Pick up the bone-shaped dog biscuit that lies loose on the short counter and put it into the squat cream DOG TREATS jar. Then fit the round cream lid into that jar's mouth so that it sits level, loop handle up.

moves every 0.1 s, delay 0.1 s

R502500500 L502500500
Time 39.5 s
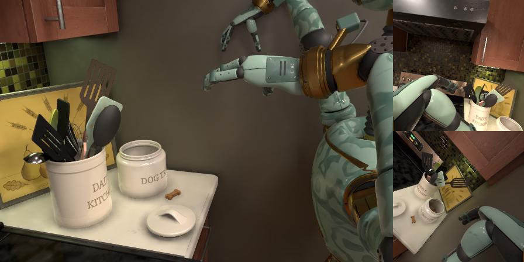C520 R531527484500600500403500523081t513490603i518589604m503590605e572521448 L516529372469550581595523522080t513510603i518411604m503411605e547550300

Rm500499500
Ri498500500m500484499
Ri496500500m500463488
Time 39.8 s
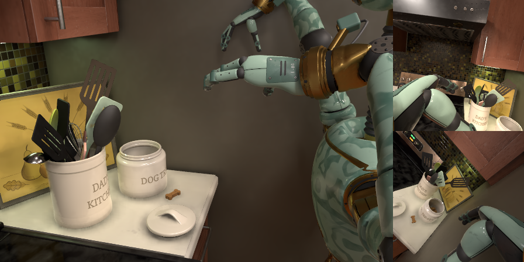C520 R531527484500600500403500523081t513490603i518589604m503589605e572521448 L516529372469550581595523522080t513510603i518411604m503411605e547550300

Ri496500500m501453468
Ri497500500m502464463
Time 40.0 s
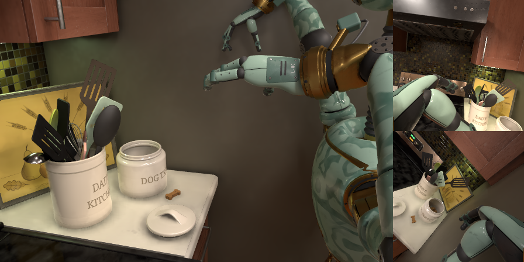C520 R532527484500600500403500523074t513490603i515589604m503563600e572521448 L516529372469550581595523522080t513510603i518411604m503411605e547550300

Rm501483472
hold
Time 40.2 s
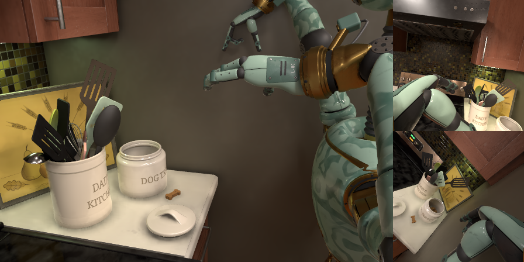C520 R532527484500600500403500523062t513490603i514589604m505539573e572521448 L516529372469550581595523522080t513510603i518411604m503411605e547550300

Rm500498494
Rt500501500m500500496
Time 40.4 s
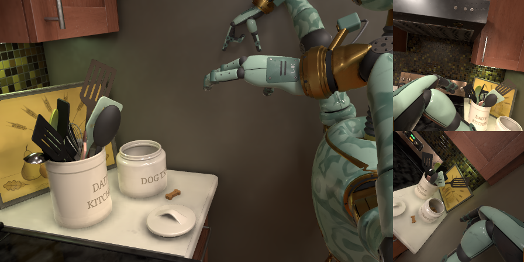C520 R532527484500600500403500523061t513490603i513589604m505537566e572521448 L516529372469550581595523522080t513510603i518411604m503411605e547550300

R497505500501498501500t500509501i500492501
R489513500502496501500t500506502i500493502
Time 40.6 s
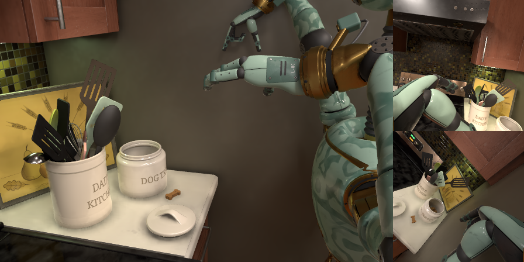C520 R531528484500600500403500523060t513490603i513589604m505537563e572521448 L516529372469550581595523522080t513510603i518411604m503411605e547550300

R481522499503493501500t500518503i500483503m501500498
R474530497505489502500t500505500i500495500m501500500
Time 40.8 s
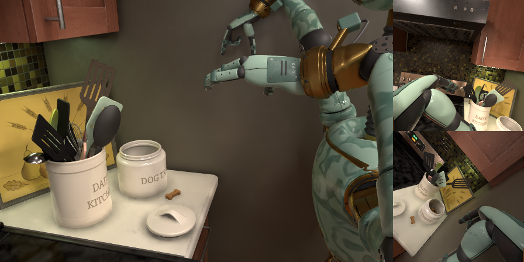C520 R528531484499600502402499519051t513496605i513582606m505537563e571521445 L516529372469550581595523522080t513510603i518411604m503411605e547550300

R470536496506487503500t500502499
R470539496507487503500
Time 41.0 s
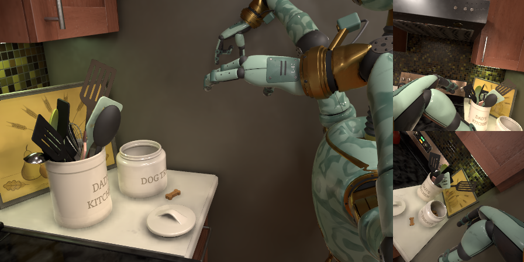C520 R521538484497600506401496510040t513503606i513575606m506537562e568522442 L516529372469550581595523522080t513510603i518411604m503411605e547550300

R471540496507486503500t500503500i500495500e482509489
R472540495507486503500t500517500i500483500m500500497
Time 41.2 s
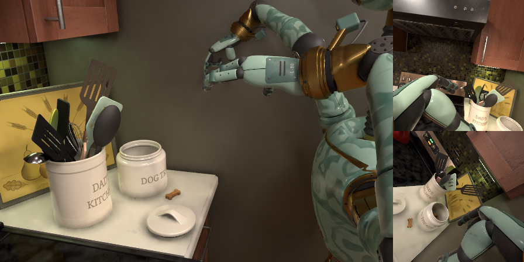C520 R514547483494599511400494500044t513500605i513577605m506537563e565523438 L516529372469550581595523522080t513510603i518411604m503411605e547550300

R473541495507486503500t499500500i500501500m499500500
R474542494507485503500t500496499
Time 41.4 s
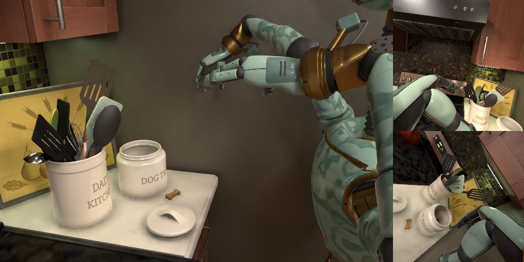C520 R507556482491598515401493488031t513509605i513567606m506537561e561526436 L516529372469550581595523522080t513510603i518411604m503411605e547550300

R475544492507485503500
R477545491507486503500
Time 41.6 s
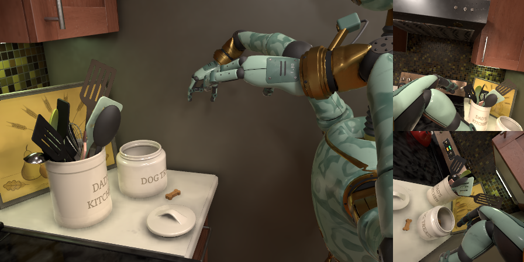C520 R501565480487597519403492477040t512504605i513575606m505537562e559527435 L516529372469550581595523522080t513510603i518411604m503411605e547550300

R479545490507486503500t500498500e490508507
R481545490507485503500e492506513
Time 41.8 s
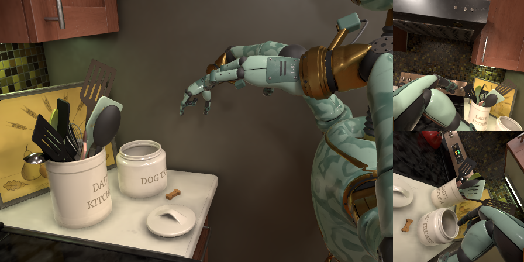C520 R496575478483596523406491466043t513502604i513577606m505537562e556529435 L516529372469550581595523522080t513510603i518411604m503411605e547550300

R484545488507485503500
R486546487506485503500
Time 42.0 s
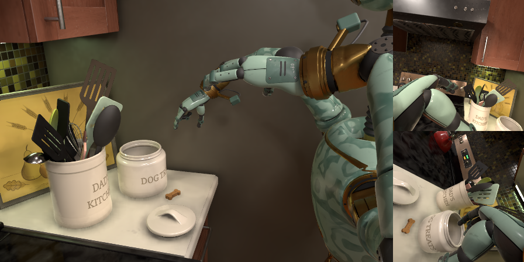C520 R491585476478594526411492455044t513501604i513577605m505537562e555530438 L516529372469550581595523522080t513510603i518411604m503411605e547550300

R487547486506485503500
R489547485507485503500
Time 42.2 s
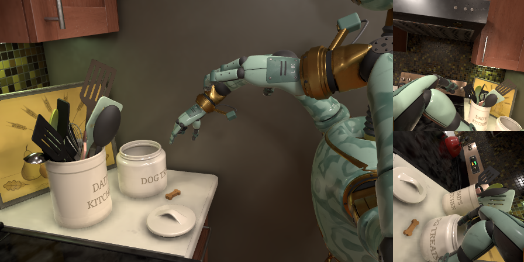C520 R488596473474593527417492445044t513501604i513577605m505537562e552533440 L516529372469550581595523522080t513510603i518411604m503411605e547550300

R492546484507486503500e483521506
R495543484506487503500e483523503
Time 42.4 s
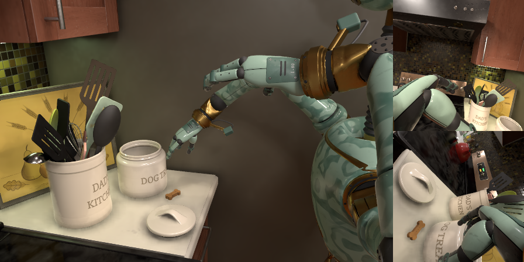C520 R485606469469590529423494436044t513501605i513577605m505537562e549536442 L516529372469550581595523522080t513510603i518411604m503411605e547550300

R498535486505489502500
R500526490504492501500
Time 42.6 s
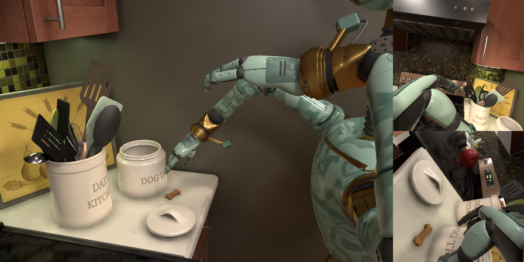C520 R483615466464589530429495429044t513501605i513577605m505537562e545541443 L516529372469550581595523522080t513510603i518411604m503411605e547550300

R501516495502496501500
R502506498
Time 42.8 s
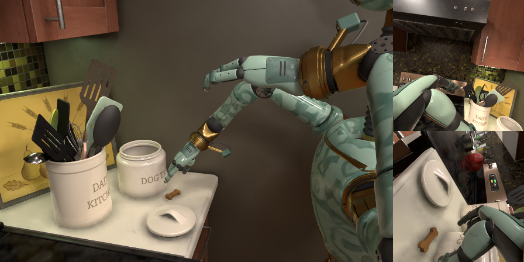C520 R483620464462588530433497426044t513501605i513577605m505537562e543544443 L516529372469550581595523522080t513510603i518411604m503411605e547550300

hold
hold
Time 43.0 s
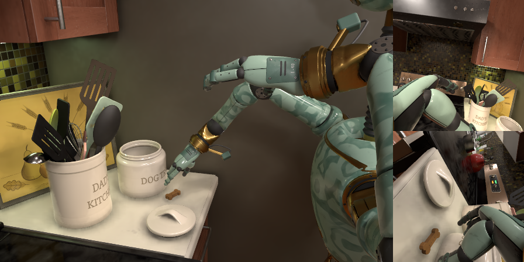C520 R483621464462587530433497426044t513501605i513577605m505537562e543545443 L516529372469550581595523522080t513510603i518411604m503411605e547550300

hold
L501500501
hold
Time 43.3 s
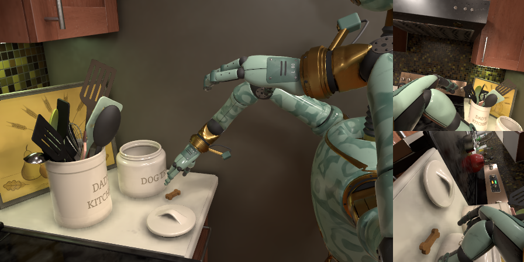C520 R483620463462587530433497426044t513501605i513577605m505537562e543545443 L516529372469550581595523522080t513510603i518411604m503411605e547550300

R503500501
hold
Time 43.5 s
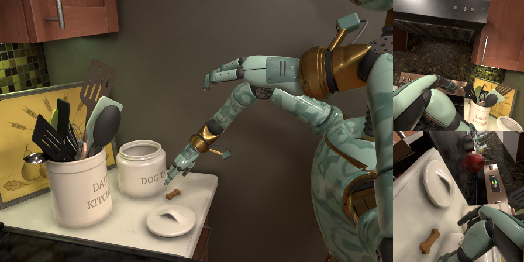C520 R483620463462587530433497426044t513501605i513577605m505537562e543545443 L516529372469550581595523522080t513510603i518411604m503411605e547550300

hold
R501502501
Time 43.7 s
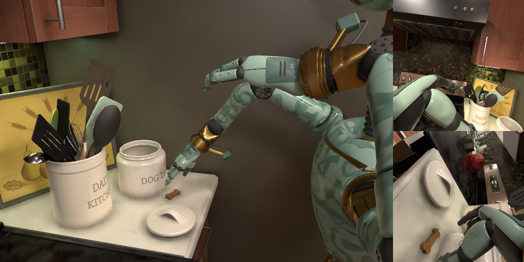C520 R483620464462587530433497426044t513501605i513577605m505537562e543545443 L516529372469550581595523522080t513510603i518411604m503411605e547550300

R499511503
R498521505
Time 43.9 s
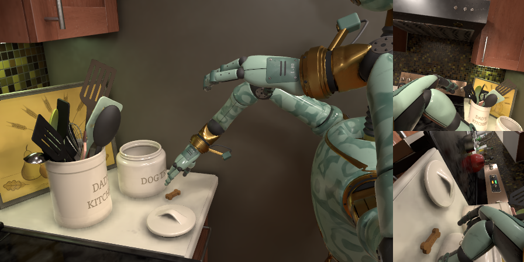C520 R483621464462587530433497426044t513501605i513577605m505537562e543545443 L516529372469550581595523522080t513510603i518411604m503411605e547550300

R497525505
R497524505
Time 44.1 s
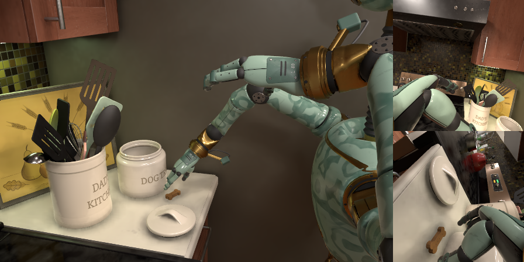C520 R482627465462588530433497426044t513501605i513577605m505537562e541548445 L516529372469550581595523522080t513510603i518411604m503411605e547550300

R499521504
R500517502
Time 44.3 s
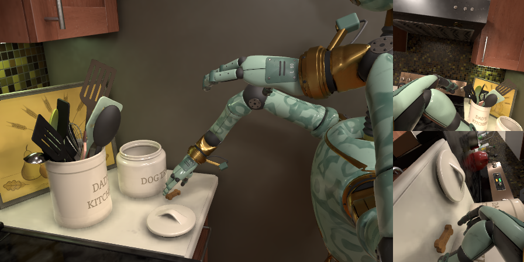C520 R481632466462588530433497426044t513501605i513577605m505537562e539553447 L516529372469550581595523522080t513510603i518411604m503411605e547550300

R501510501
hold
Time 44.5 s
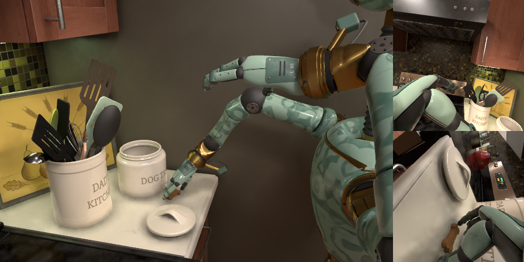C520 R481635466462588530433497426044t512501604i513577605m505537562e538556448 L516529372469550581595523522080t513510603i518411604m503411605e547550300

hold
hold
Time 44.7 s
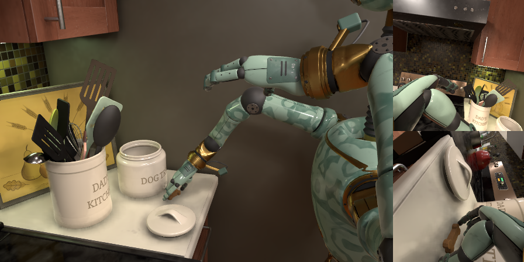C520 R481635466462587530433497426044t512501604i513577605m505537562e538556448 L516529372469550581595523522080t513510603i518411604m503411605e547550300

Rt501504500i499496500
Rt501505500
Ri500496500
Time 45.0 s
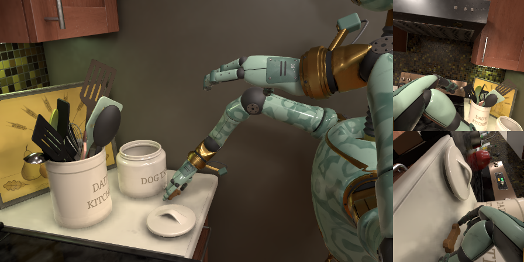C520 R481635466462587530433497426043t512501604i513577605m505537562e538556448 L516529372469550581595523522080t513510603i518411604m503411605e547550300

Rt501505500i500496500
Rt501505500i500496500
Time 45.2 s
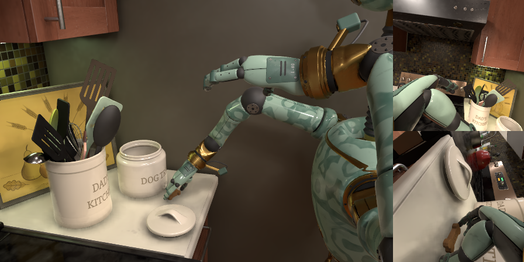C520 R481635466462587530433497426040t511503604i512573605m505537562e538556448 L516529372469550581595523522080t513510603i518411604m503411605e547550300

Ri500496500
Rt501505500i500496500
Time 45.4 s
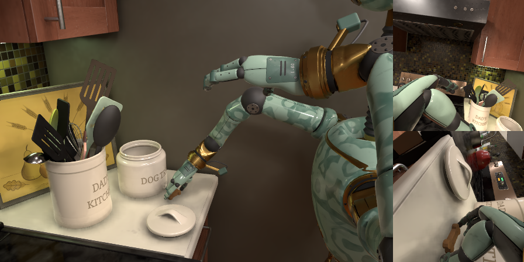C520 R481635466462587530433497426037t511505604i513571605m505537562e538556448 L516529372469550581595523522080t513510603i518411604m503411605e547550300

Ri500495500
Rt501505500i500495500
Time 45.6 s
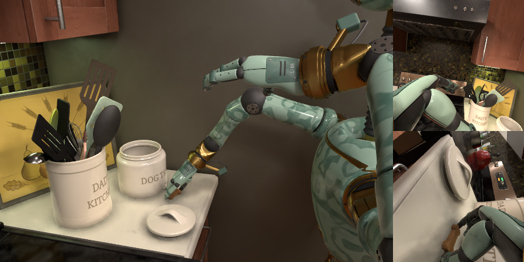C520 R481635466462587530433497426034t511506604i513569605m505537562e538556448 L516529372469550581595523522080t513510603i518411604m503411605e547550300

Rt502501501i500499500
Rt502506500i501495499m501500499
Rt502512500i501490499m501500497
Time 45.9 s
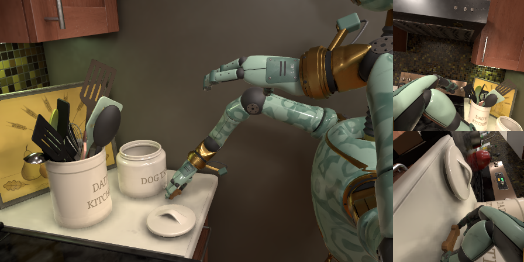C520 R481635466462587530433497426032t511507604i512567606m505537562e538556448 L516529372469550581595523522080t513510603i518411604m503411605e547550300

Rt502515499i501487498
Rm500500497
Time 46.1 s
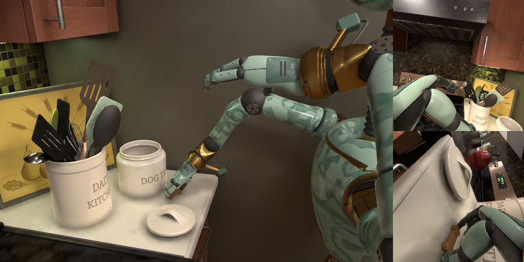C520 R481635466462587530433497426032t511508604i513566605m505537561e538556448 L516529372469550581595523522080t513510603i518411604m503411605e547550300

Rt502516498i501487498m500500497
hold
